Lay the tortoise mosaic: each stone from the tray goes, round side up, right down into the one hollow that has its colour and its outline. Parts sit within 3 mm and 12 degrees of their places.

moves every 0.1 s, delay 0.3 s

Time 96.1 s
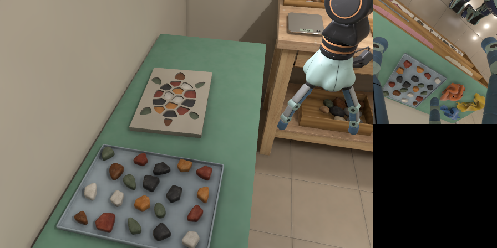C544 R567613377499600500489500401142t500418647i571541647m429541647e627531316

hold
R500496500
R499488500e501490500
R498480500500500501500e501480501
R497478501e501474502
R498483501e500476503
R501489500500500499500e500482502
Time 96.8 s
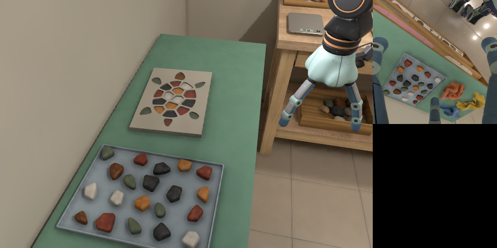C544 R568608377499600500489500401142t500418647i571541647m429541647e627530315

R503497499e500491501
R503501499500500499500
hold
hold
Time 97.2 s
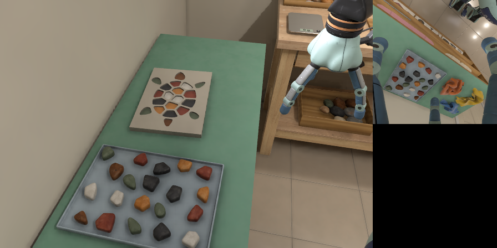C544 R566602378499600500489500401142t500418647i571541647m429541647e627520316

hold
hold
B503496500
B507490500
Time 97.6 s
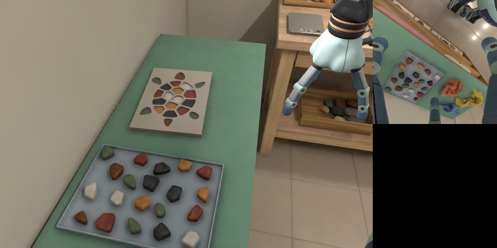C544 R568602377499600500489500401142t500418647i571541647m429541647e627519316

B511484500
B515478500
B519472500
B522469500
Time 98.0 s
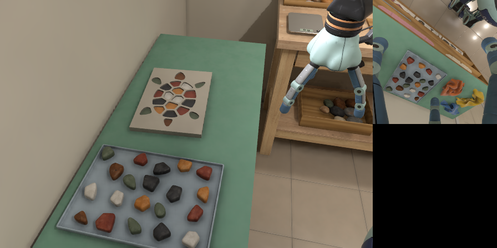C544 R567602378499600500489500401142t500418647i571541647m429541647e626519318

B523467500
B524466500
B524466500
B523467500
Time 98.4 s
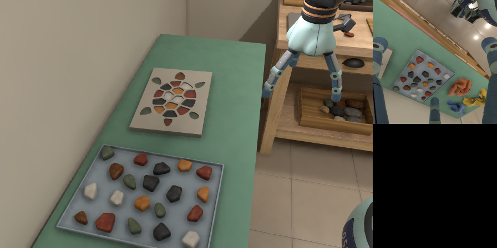C544 R559602393499600500489500401142t500418647i571541647m429541647e620519330

B521469500
B518473500
B515478500
B511484500
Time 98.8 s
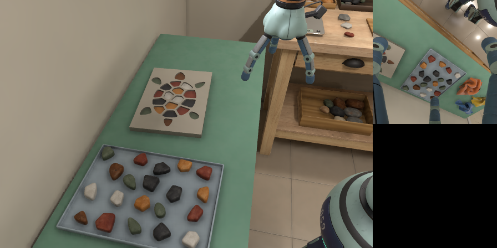C544 R550602409500600500489500401142t500418647i571541647m429541647e611519346

B507491500
hold
hold
hold
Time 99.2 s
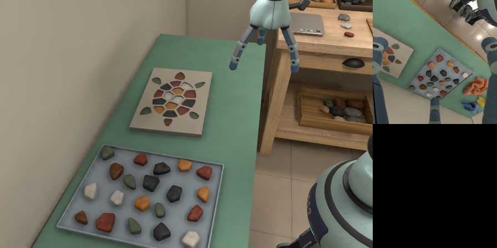C544 R545602419500600500489500401142t500418647i571541647m429541647e606519357

hold
hold
hold
hold
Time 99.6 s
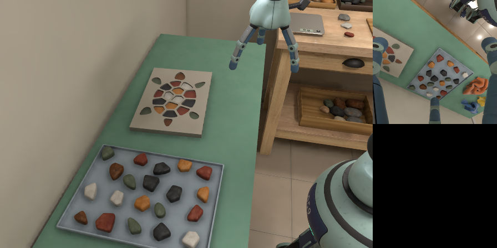C544 R545602418499600500489500401142t500418647i571541647m429541647e605519358

hold
hold
hold
hold
hold
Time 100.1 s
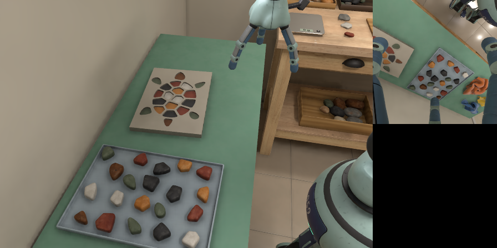C544 R545602419499600500489500401142t500418647i571541647m429541647e605519358

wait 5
R499501503
R496502508500501500500
R490505519500503499500
R484509532500505498500
R479514544501507497500
R475516551501508497500
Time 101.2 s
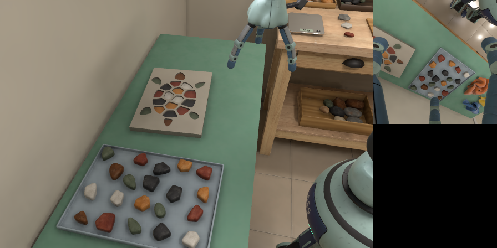C544 R544603421500600500487500401142t500418647i571541647m429541647e604520359

R473517554501508497500
R473517555502509497500
R474517555502509497500
R474516555502508497500
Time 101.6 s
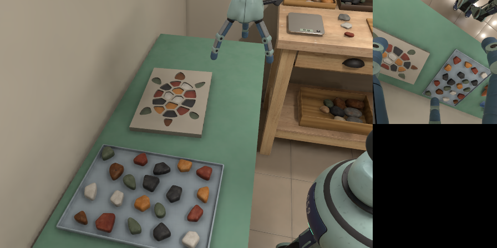C544 R535609441504600500477501403142t500418647i571541647m429541647e590523374

R473516555502508497500
R474517554503508497500
R477515547503507498500
R481512538502506499500
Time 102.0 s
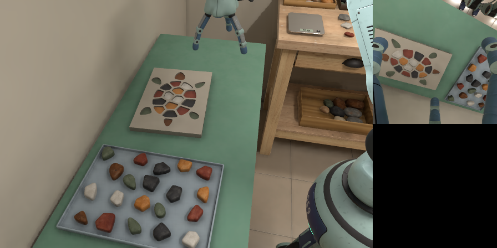C544 R524616464510600500465504406142t500418647i571541647m429541647e575534395

R488507524501504499500
R494504512
R498501504501501500500
hold
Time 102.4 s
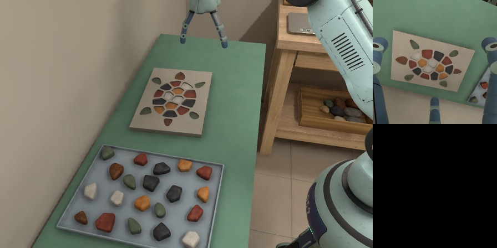C544 R516622483514599501456507410142t500418647i571541647m429541647e563553413

hold
R498499496501498501500
R496499491501496501500
R492498476501491500500
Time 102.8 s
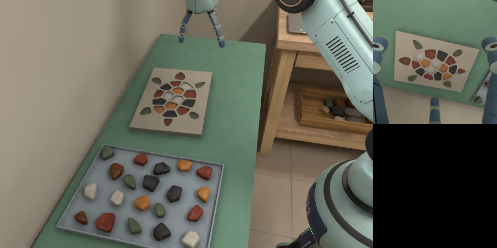C544 R515622485514599501455508411142t500418647i571541647m429541647e561558416

R487498462502485500500
R482497449503480501500
R479496441503477501500
R478496438503476500500
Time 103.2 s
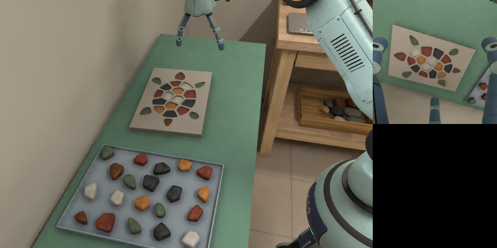C544 R512622478513599504464509407142t500418647i571541647m429541647e561553412

R478496438503476499500
R477496438504476498500
R477496438504476498500
R478497438504476498500
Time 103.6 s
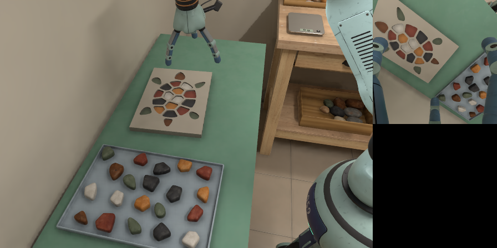C544 R503621453510599514497514401142t500418647i571541647m429541647e563540394

R478497438504476497500
R478497439504476496500
R477497439504477496500
R477497438504477495500
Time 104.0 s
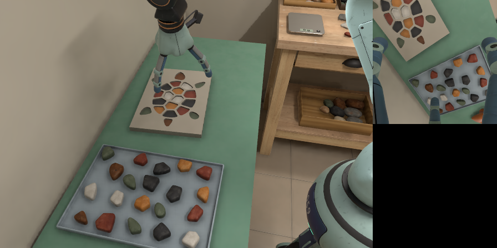C544 R492619427506597524534520408142t500418647i571541647m429541647e565534379

R478497440504477495500
R480497446504480495500
R484497456504484496500
R489499472502489497500
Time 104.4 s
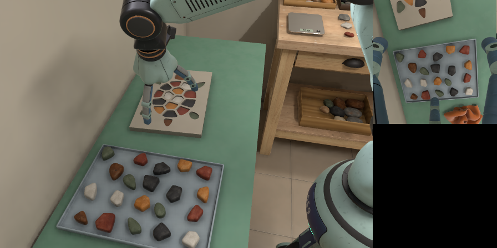C544 R482617400503595532565522427142t500418647i571541647m429541647e563532368

R495500486501494499500
R498500496500498500500
hold
R500500500
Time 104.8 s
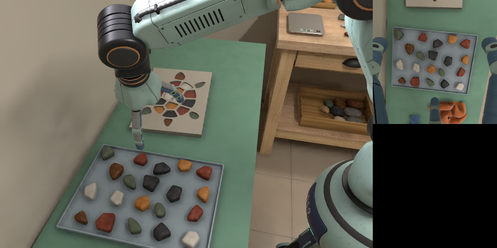C544 R476617384501593537580521444142t500418647i571541647m429541647e559534360

hold
Rt500505500i495497500m505497500
R500503501499501500500t500512500i490494500m510494500
R499509501498503501500i490494500m510494500
R498522502496508503500t500510499i491495499m509495499
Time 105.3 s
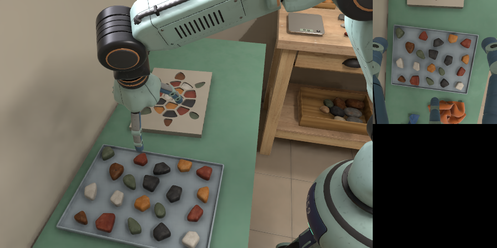C544 R475616383501593537580522445142t500418647i571541647m429541647e559534360

R497536503494514505500t500506500i491495500m509495500
R496549504492519506500t500505500i490495500m510495500
R496558504490522507500t500505500i490494500m510494500
R496563504489524507500t500507500i490494500m510494500
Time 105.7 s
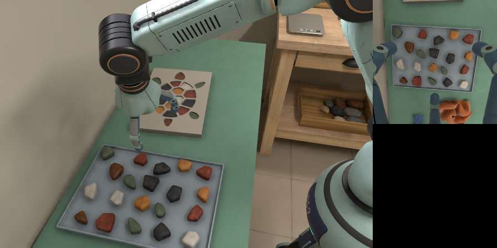C544 R475621384501594534576521439122t500431647i560534647m440534647e557535360

R496562505489524506500t500508500i490494500m510494500
R496562505488524505500t500508500i490494499m510494499
R495561504489524504500t500508500i490494496m510494496
R496553504491521502500t500508500i490494491m510494491
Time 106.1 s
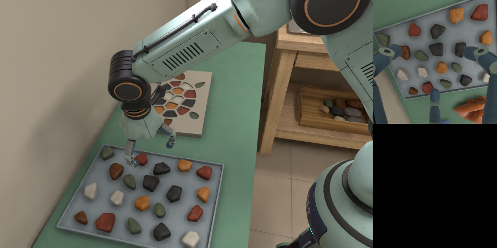C544 R473649385501598519547516413096t500439647i547527647m453527647e549542365

R497542503492517502500t500509500i494497494m506497494
R498527502495511502500t500510497i496498494m504498494
R499514501497506501500t500512492i497499496m502499496
R500505501t500511491i499499499m501499499
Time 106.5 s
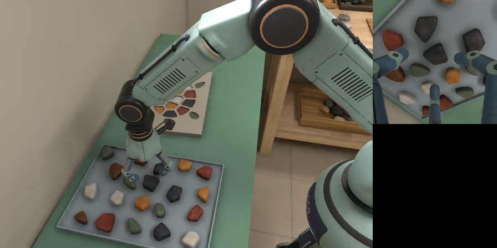C544 R472671386501600505518505402073t500448647i535520643m465520643e538554371

Rt500508500i492495496m508495496
Rt500499502i500500499m501500499
Rt500501497
R500501499t500503496i497498499m503498499
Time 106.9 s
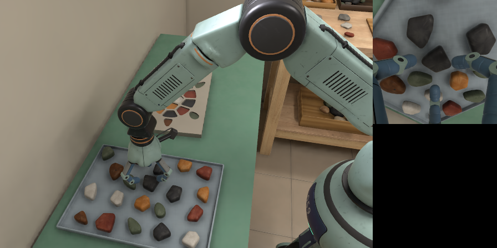C544 R471679387500600500507500400057t500462640i531518637m469518637e535558374

R499506498t500502495i502501501m498501501
R498513496
R498517497i503502501
R500517499
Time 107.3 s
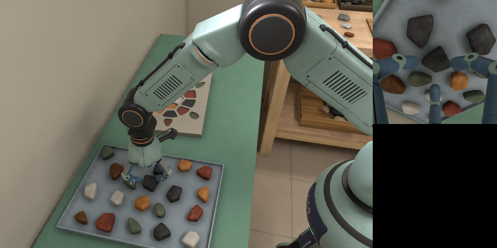C544 R471679387500600500507500400049t500466638i528516635m473516635e535558374

R501513500
R500509500
hold
hold
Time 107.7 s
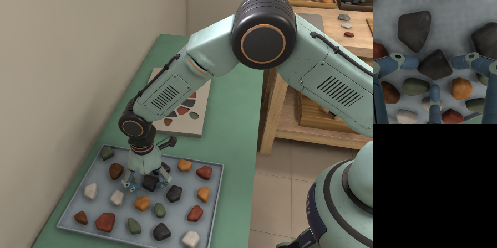C544 R471686386500600500507500400053t500465636i530517636m470517636e533562374

hold
hold
Rt500503498i496498496m504498496
Rt500506496
Rt500505497i496498497m504498497
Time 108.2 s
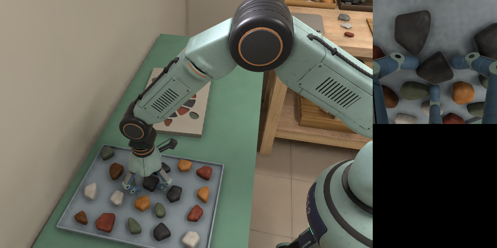C544 R471688386500600500507500400054t500465636i530517636m470517636e532563374

Rt500501499i497498499m503498499
Rt500496502i496497500m504497500
Ri500499500m504497500
Ri501500500m504497500
R500499501t500504498i495498498m504498498
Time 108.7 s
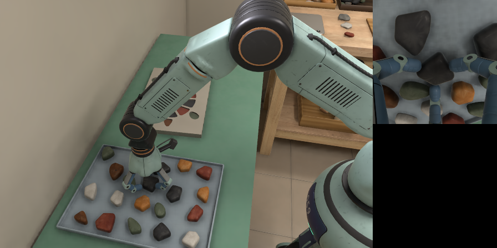C544 R471688386500600500507500400045t500470633i527516633m474515633e532563374

R500498501t500509496i489495495m508496495
R500495500t500512494i486492492m512494492
R500491500t500508497i490494495m509495495
R500486500m510495494
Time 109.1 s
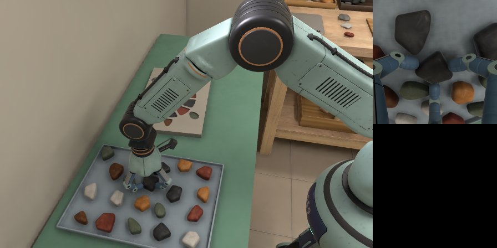C544 R470687386500600500507500400043t500466635i526514633m478512633e532563374

R501483500t500509496i489494494m510494494
R501483503i488493493m511494493
R501487505
R501493504
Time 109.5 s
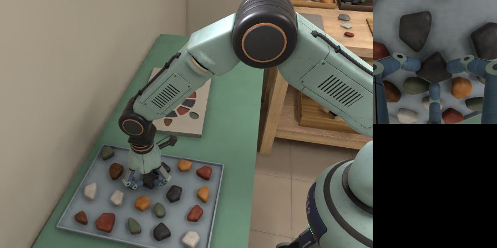C544 R471684386500600500507500400039t500469634i523513632m478512632e533561374

hold
hold
hold
hold
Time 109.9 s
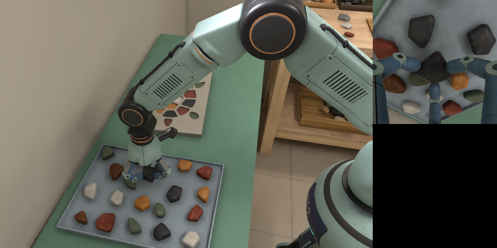C544 R471678388499600500507500400039t500469634i523513632m478512632e536558374

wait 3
R501494503500502500500
R503490509500505500500
R507492522500511500500
R512496537500519500500
R515499550500526500500
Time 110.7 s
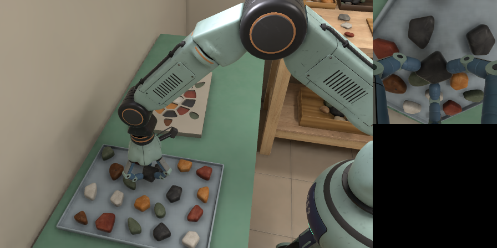C544 R471678388500600500506500400039t500469634i523513632m478512632e536557374

R518500558500530500500
R519500561500532500500
R519499562500532499500
R519499562501532499500
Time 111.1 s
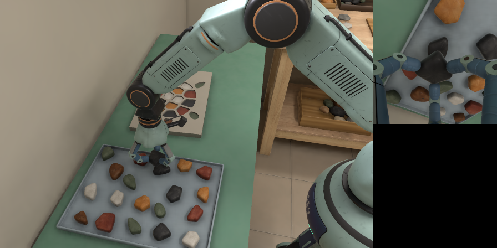C544 R476675403499600500480500402039t500469634i523513632m478512632e539556381

R519500562501532500500
R519500562501532500500
R518500562501532500500
R519502562501532499500i487494493
